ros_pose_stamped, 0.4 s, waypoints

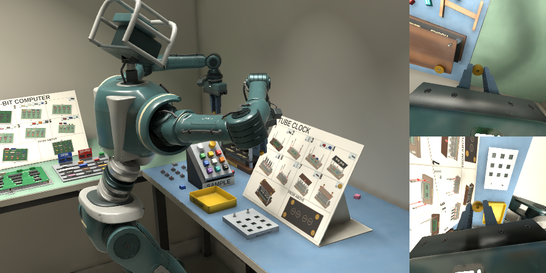R 312 -297 1006, 0 1 -100, -96 -29 0, 24. L 499 315 987, -1 1 -100, -10 99 1, 24. Base. Camera -531 -1579 1512, 44 85 -28, 88 -47 -5
right_pose: {position: {x: 0.3125, y: -0.2967, z: 1.0063}, orientation: {x: -0.803, y: 0.596, z: 0.002, w: 0.002}}
right_gripper: {position: 0.0237}
left_pose: {position: {x: 0.4986, y: 0.3152, z: 0.9873}, orientation: {x: 0.051, y: -0.999, z: -0.003, w: 0.003}}
left_gripper: {position: 0.0236}
base: {forward: 0.0000, left: 0.0000, turn_left: 0.000}

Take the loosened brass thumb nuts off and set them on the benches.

right_pose: {position: {x: 0.2769, y: -0.4155, z: 0.9982}, orientation: {x: -0.604, y: 0.797, z: 0.001, w: -0.001}}
right_gripper: {position: 0.0142}
left_pose: {position: {x: 0.5038, y: 0.3336, z: 0.9472}, orientation: {x: -0.200, y: -0.980, z: -0.004, w: 0.003}}
left_gripper: {position: 0.0141}
base: {forward: 0.0001, left: 0.0001, turn_left: 0.000}
